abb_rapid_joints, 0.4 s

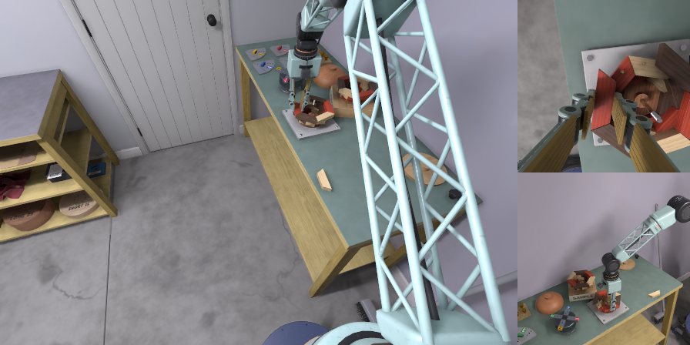R joints -7 60 67 0 53 -2, 1012 122 98, 0 0 -100, 15 -99 0, 29. Torso joints 223. Base. Camera 55 217 795, 62 6 -78, 9 -100 0
MoveAbsJ [-7.1,60.3,66.7,-0.1,53.1,-1.6], vmax, fine, tool0;
g_MoveTo 28.6;
Set_torso [222.5];
Set_base [0.0,0.0,0.0];

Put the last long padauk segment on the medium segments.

MoveAbsJ [-7.1,61.2,66.6,-0.2,52.1,-1.6], vmax, fine, tool0;
g_MoveTo 20.2;
Set_base [0.0,0.1,0.0];
